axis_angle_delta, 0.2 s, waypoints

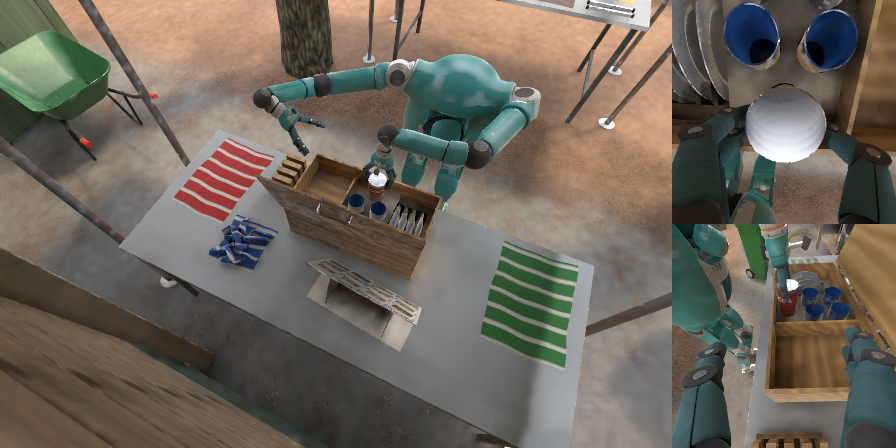R 391 -445 367, 1 85 -53, 100 0 1, 126, tips 0 -75 146, 12 74 147, -12 74 147. L 401 -163 249, 15 -2 -99, -1 -100 2, 61, tips 0 41 145, 12 -38 146, -12 -36 146. Base. Camera 1209 67 1382, -43 -23 -87, -42 91 -3

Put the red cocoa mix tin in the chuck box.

right position: 0.0 0.0 0.0; thumb: 0.0 0.0 0.0; index: 0.0 0.1 0.0; middle: 0.0 0.0 0.0
left position: 0.0 0.0 -0.4; gripper: 4.6; thumb: 0.0 -2.5 -0.6; index: 0.0 2.1 -0.4; middle: 0.0 2.0 -0.4
